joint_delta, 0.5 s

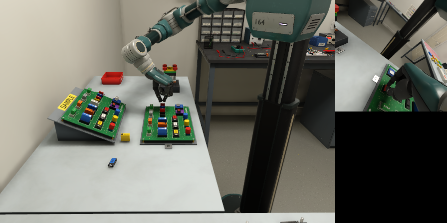R joints -3 66 -18 109 94 -96 -115, 275 -301 58, 0 1 -100, -76 65 0, 0, tips 15 37 124, 17 52 125, 7 43 74, -10 40 66, -21 39 59. Torso joints 825. Base. Camera 876 420 456, -59 -68 -44, -76 65 1

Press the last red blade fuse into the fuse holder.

R505491492490491501495500t501512498i502490498m500500497r500500497l500500497 B500500500
